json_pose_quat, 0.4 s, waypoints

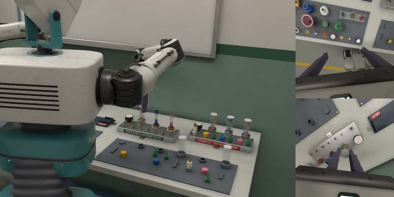R 598 -234 870, 0 0 -100, 85 53 0, 31. L 366 141 1008, 0 0 -100, 0 -100 0, 128. Base. Camera -821 -373 1435, 94 8 -34, 9 -100 3
{"right": {"position": [0.598, -0.234, 0.870], "rotation": [0.001, 0.485, 0.875, -0.001], "gripper": 0.031}, "left": {"position": [0.366, 0.141, 1.008], "rotation": [0.000, 1.000, 0.000, 0.000], "gripper": 0.128}, "base": [0.000, 0.000, 0.000]}

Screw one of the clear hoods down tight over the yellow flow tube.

{"right": {"position": [0.597, -0.233, 0.870], "rotation": [0.000, 0.797, 0.604, -0.001], "gripper": 0.025}}
